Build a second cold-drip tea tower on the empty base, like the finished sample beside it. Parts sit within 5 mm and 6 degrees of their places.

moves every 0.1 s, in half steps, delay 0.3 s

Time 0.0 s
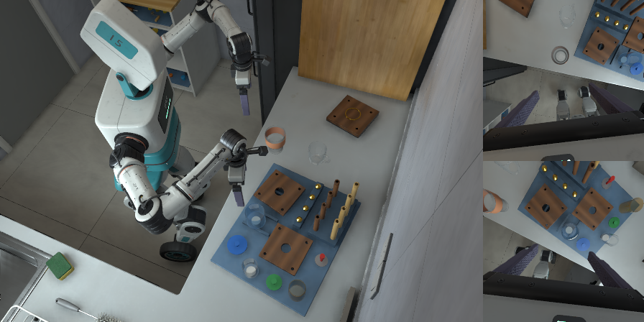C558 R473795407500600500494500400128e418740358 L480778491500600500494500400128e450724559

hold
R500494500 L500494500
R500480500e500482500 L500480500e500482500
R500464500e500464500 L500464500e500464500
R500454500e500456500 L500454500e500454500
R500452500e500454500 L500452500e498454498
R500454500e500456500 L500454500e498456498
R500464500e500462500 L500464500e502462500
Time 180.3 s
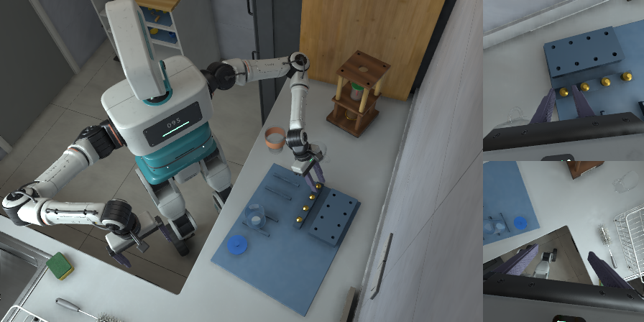C558 R403780347500600500416500445128e330725362 L546849433533591474439500421042e528771523

L500500502500500500460
L500500500500500500460
hold
L500500500500500500461
hold
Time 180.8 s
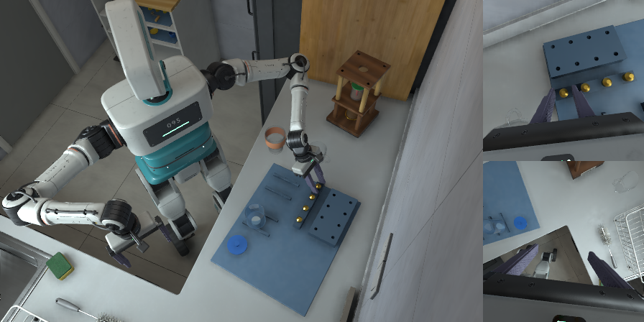C558 R403780347500600500416500445128e330725362 L546850433533591474439500421042e528771523

L500496500
L500476500
L502454500
L502446500
L500448500
L500468500
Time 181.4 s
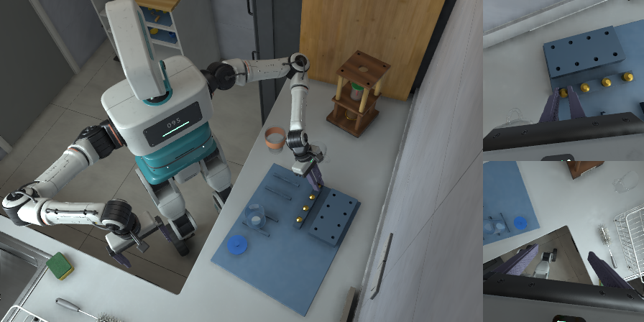C558 R403780347500600500416500445128e330725362 L546848433533591474439500421021e528770523

hold
L500500498
hold
L502498500
L511486510500498500500
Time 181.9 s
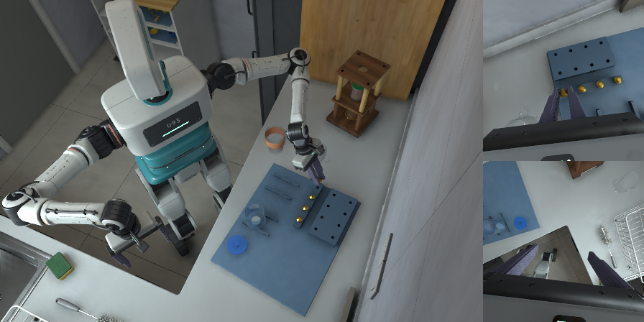C558 R403780347500600500416500445128e330725362 L546838433533591475439500421021e529766524

L521474522500494500500
L537456536500492502500
L549440548500488500500
L558432558500484500500
L559430562500482500500
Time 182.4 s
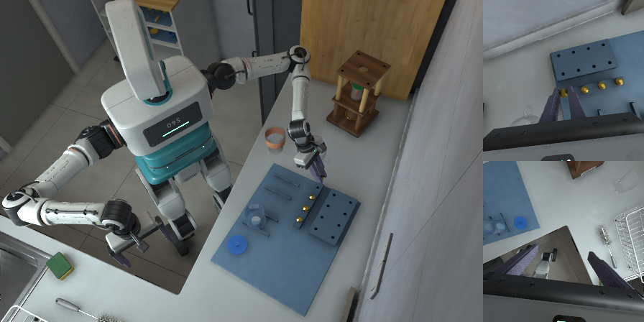C558 R403780347500600500416500445128e330725362 L548835435534591475440500420021e529763526

L561428562500480500500
L561428562500480500500
L561430564500478500500e477462531
L559430564500478500500
L558430566502478500500
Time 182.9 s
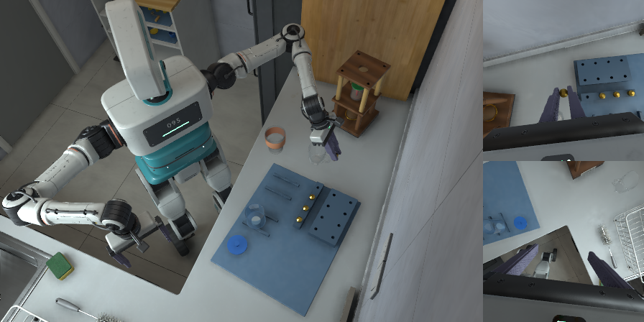C558 R403780347500600500416500445128e330725362 L564817450537591480453500412021e524746537

L558430568502476498500
L558432568500476498500
L558434570500476500500
L555434572500478500500
L555436574502478498500
